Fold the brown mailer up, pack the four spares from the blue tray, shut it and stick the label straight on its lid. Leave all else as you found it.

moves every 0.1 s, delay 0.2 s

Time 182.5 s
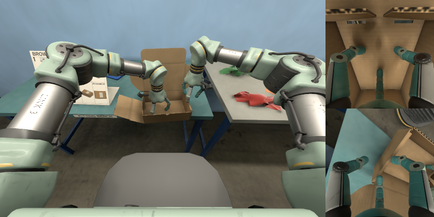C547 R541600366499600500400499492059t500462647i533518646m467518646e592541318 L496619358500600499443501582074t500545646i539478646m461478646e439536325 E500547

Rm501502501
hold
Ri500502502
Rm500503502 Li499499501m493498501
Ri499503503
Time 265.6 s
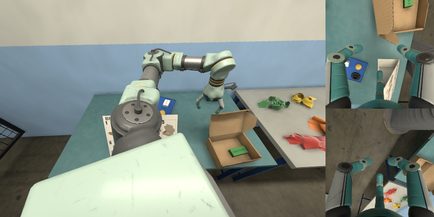C548 R601575190500600500499500600044t500470647i526515647m474515647e590529121 L561609356511599502555495416089t500553647i545474646m455474646e487558374 E569548

L440506551499492502500
L440507551499492502500
L441508550499491502500
L440512548499491502500
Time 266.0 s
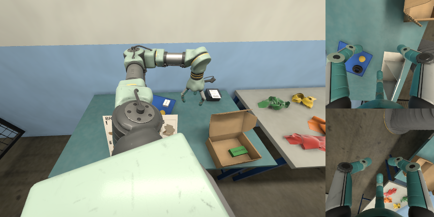C548 R601575190500600500499500600044t500470647i526515647m474515647e591529122 L543612372509600501562495421089t500553647i545474646m455474646e467554372 E569548

L440517545500491502500
L439524541500491502500
L440531536500492502500
L441538531499492502500
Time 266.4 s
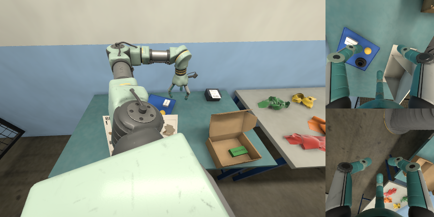C548 R601575190500600500499500600044t500470647i526515647m474515647e591529122 L525617387507600501569496428089t500553647i545474646m455474646e453550367 E569548

L442543527499492502500
L443546525500491502500
L443547524500491502500e489503495
L443547523500491502500e493506497
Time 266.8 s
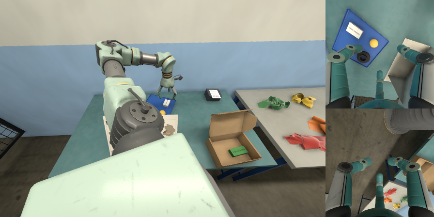C548 R601575190500600500499500600044t500470647i526515647m474515647e591529122 L507630397505600500575497434089t500553647i545474646m455474646e446547364 E569548

L444547523500492502500e497508499
L444548523500492502500e503508502
L444548523500492502500
L444548523500492502500
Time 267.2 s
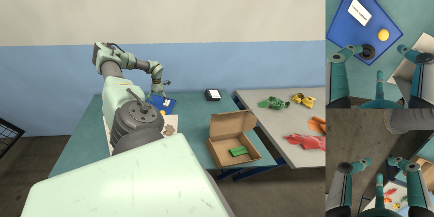C548 R601575190500600500499500600044t500470647i526515647m474515647e591529122 L490646404503600500581498441089t500553647i545474646m455474646e445549363 E569548

L446545522500492502500
L460532517
L476517510
hold
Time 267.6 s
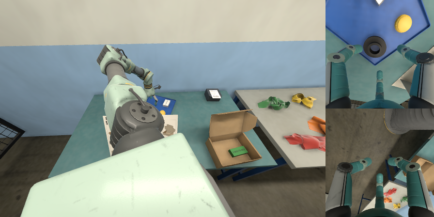C548 R601575190500600500499500600044t500470647i526515647m474515647e591530121 L473660411501600499586499448089t500553647i545474646m455474646e449553366 E569548

hold
hold
hold
L500517498t500504500i504498500m496498500
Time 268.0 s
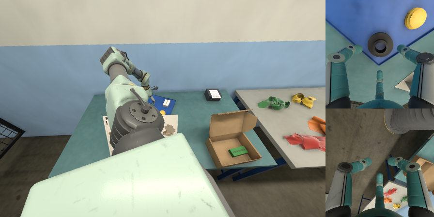C548 R601575190500600500499500600044t500470647i526515647m474515647e591530121 L471662412500600499586499449089t500553647i545474646m455474646e450554366 E569548

L500534498t500508500i508495500m492495500
L500545498501500500500t500508500
L499544499i505497500m495497500
L499537499
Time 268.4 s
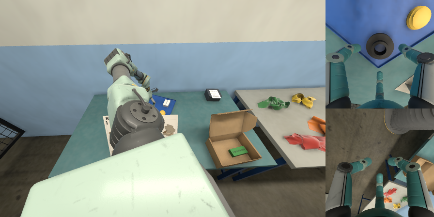C548 R601575190500600500499500600044t500470647i526515647m474515647e591529122 L471670412501600499586499449103t500559647i551470647m449470646e456558369 E569548

L498528498
L499518498
hold
hold
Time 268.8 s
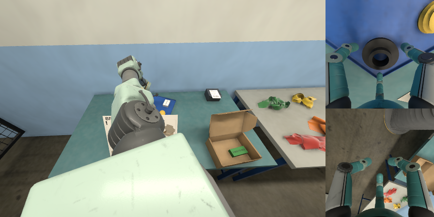C548 R601575190500600500499500600044t500470647i526515647m474515647e591530121 L471681412500600500586500449106t500561647i553469647m447469646e464565370 E569548

hold
hold
L499498499
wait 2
L499498498
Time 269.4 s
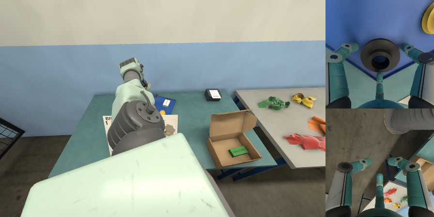C548 R601575190500600500499500600044t500470647i526515647m474515647e591529121 L471682412500600500586500449106t500561647i553469647m447469646e465566370 E569548

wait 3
Lt500494500i496502500m504502500
Li496503500m505503500
Li496503500
Li496503500m505503500
Li495502500m505503500
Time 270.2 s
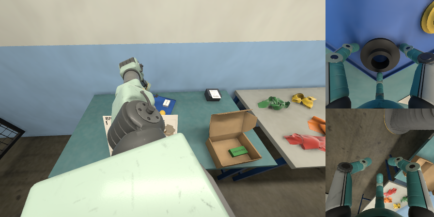C548 R601575190500600500499500600044t500470647i526515647m474515647e591529121 L471682412500600500586500449098t500556647i550471646m451471646e465566370 E569548

Lt500499500i495502500
Lt500498500i495502500m505503500
Lt500497500i496503500m501500500
Lt500497500i496503500
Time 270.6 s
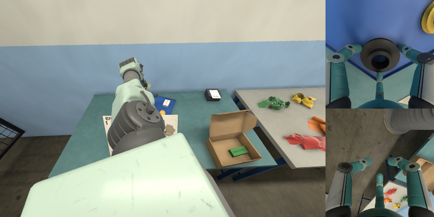C548 R601575190500600500499500600044t500470647i526515647m474515647e591529121 L471682412500600500586500449090t500555647i545474646m455474646e465566370 E569548

Lt500496500i500501500m499500500
Li495503500m506504500
Lt500490499i485508498m516509498
Lt500483498i476513495m525514495
Lt500482497i476514494m525514494
hold
Lm524512495
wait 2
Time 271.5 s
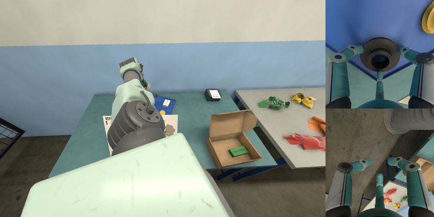C548 R601575190500600500499500600044t500470647i526515647m474515647e591529121 L471682412500600500586500449083t500551646i542476646m458476646e465566370 E569548

L500494499
L500488498
L501469498
L504450496500501500500
L510436494500502500500
L518431490500503500500
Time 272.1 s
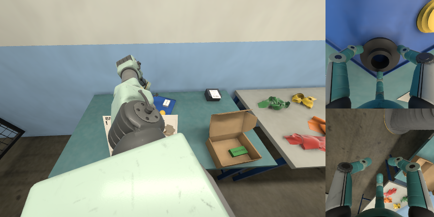C548 R601575190500600500499500600044t500470647i526515647m474515647e591529121 L471675411500600500586500449083t500551646i542476646m458476646e459560369 E569548

L527433487500505500500
L536437484501507501500
L545443481501509501500
L550448479501509500500
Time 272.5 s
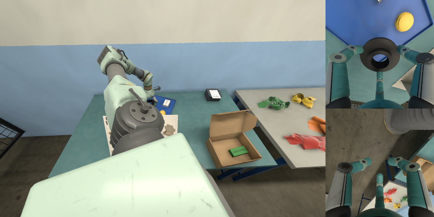C548 R601575190500600500499500600044t500470647i526515647m474515647e591530122 L479655408501600499584499445083t500551646i542476646m458476646e447551364 E569548

L553452477500510500500
L553453475500510500500
L554454474500510500500
L554454474500510500500
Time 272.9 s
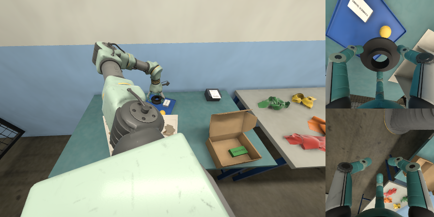C548 R601576190500600500499500600044t500470647i526515647m474515647e591529122 L495640401500600500578500437083t500551646i542476646m458476646e445548363 E569548

L554454474500510500500
L554455473500510500500
L555457471500510500500
L556460467500510500500
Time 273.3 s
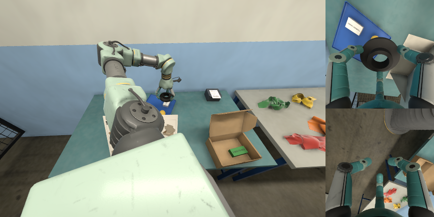C548 R601575190500600500499500600044t500470647i526515647m474515647e591529122 L512626393500600500570500429083t500551646i542476646m458476646e450548366 E569548

L556465463500510500500
L555470459500510500500
L555477455500510500500
L554481451500510500500t500483498i475513494m524511495
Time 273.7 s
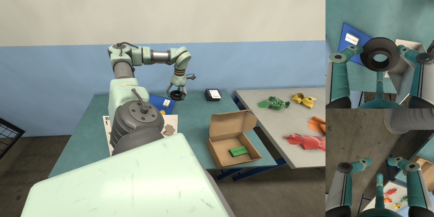C548 R601575190500600500499500600044t500470647i526515647m474515647e591529122 L530615383500600500562500422083t500551646i542476646m458476646e460552370 E569548

L554485449500510499500
L553486448500510499500e561513507
L553487448500510500500e563510505
L552487447500510500500
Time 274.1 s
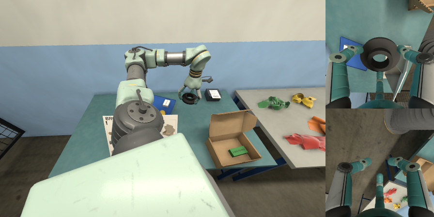C548 R601576190500600500499500600044t500470647i526515647m474515647e591529122 L547610368500600500553500415083t500551646i542475646m458476646e476558373 E569548

L552488448500510500500
L552488447500509500500
L553488448500510499500
L553490447500510499500
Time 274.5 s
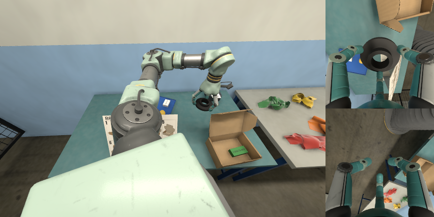C548 R601575190500600500499500600044t500470647i526515647m474515647e590529122 L563606352500600500544500410083t500551646i542475646m458476646e497559373 E569548

L552496447500510499500
L551504447500510500500
L548516449500511500500
L544528452500511500500
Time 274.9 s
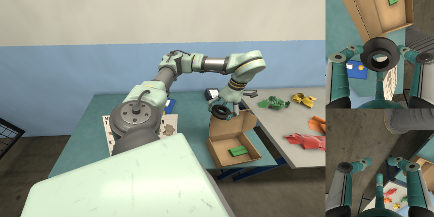C548 R601575190500600500499500600044t500470647i526515647m474515647e590529122 L580605336500600500534500406083t500551646i542475646m458476646e518560368 E569548

L538541457500510499500e546530471
L532550463500509499500i476514494m524510495
L526558470499508499500
L520564477499507499500
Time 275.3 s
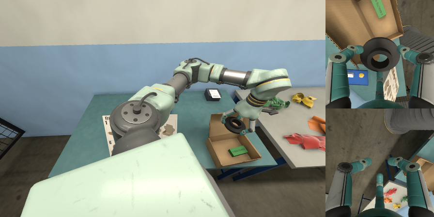C548 R601575190500600500499500600044t500470647i526515647m474515647e590529122 L593616322500600500523500403083t500551646i542475646m458476646e534567360 E569548

L513569485
L508571492500503499500e504545481
L503573498e498545483
L500570501e495543484
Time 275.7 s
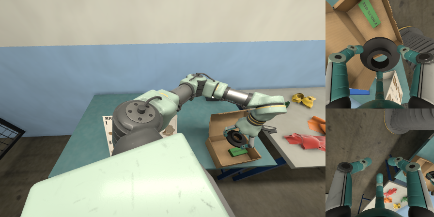C548 R601576190500600500499500600044t500470647i526515647m474515647e590530122 L599638316500600500518500402083t500551646i543475646m458476646e538580353 E569548

L498551502
hold
L498510501
hold
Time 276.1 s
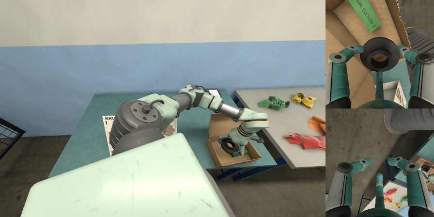C548 R601575190500600500499500600044t500470647i526515647m474515647e590529122 L599656316500600500517500401083t500551646i543475646m458476646e537590349 E569548

hold
hold
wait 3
L499499501
hold
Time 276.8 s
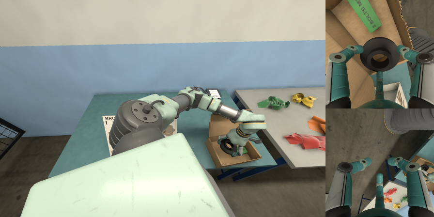C548 R601575190500600500499500600044t500470647i526515647m474515647e590529122 L599657317500600500517500401083t500551646i543475646m458476646e536591349 E569548

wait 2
L498511499500508500500
L498525498500514500500
L498540498500514500500
L498547499500510500500
L498547499
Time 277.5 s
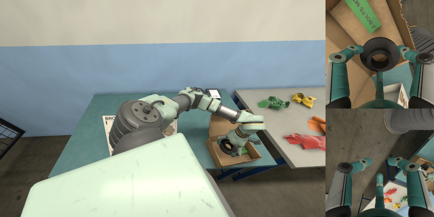C548 R601575190500600500499500600044t500470647i526515647m474515647e590529122 L599661317500600500509500400083t500551646i543475646m458476646e536593348 E569548

L498543499e502518485
L498535500e503514487
L499526500
L499516500
